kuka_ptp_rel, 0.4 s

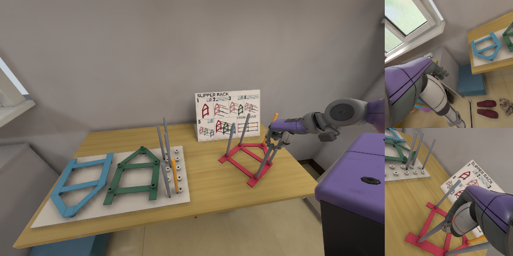R joints 82 127 -87 120 112 -26 -24, 275 -498 223, 4 0 -100, 100 8 4, 1, tips 15 35 124, 16 58 126, 6 44 71, -10 40 63. L joints -1 60 72 125 83 -105 7, 295 456 366, 0 0 -100, -100 0 0, 96, tips 15 12 123, 21 -106 124, 4 -106 125, -13 -107 122. Torso joints 469. Base. Head -34 38. Camera 139 -48 591, 65 -44 -62, -56 -83 0

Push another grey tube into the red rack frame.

R: PTP_REL {A1 -9.95, A2 -1.38, A3 6.26, A4 2.92, A5 -10.17, A6 6.35, A7 17.12}
R: GRIP(0.0)
R: SET_thumb({thumb_x 0.1, thumb_y 1.6, thumb_z 0.6})
R: SET_index({index_x 0.2, index_y -1.2, index_z -0.3})
R: SET_middle({middle_x 0.1, middle_y 0.2, middle_z -3.1})
R: SET_ring({ring_x 0.0, ring_y 0.5, ring_z -3.1})
L: PTP_REL {A1 -0.01, A2 0.06, A3 -0.09, A4 -0.03, A5 -0.03, A6 0.07, A7 0.04}
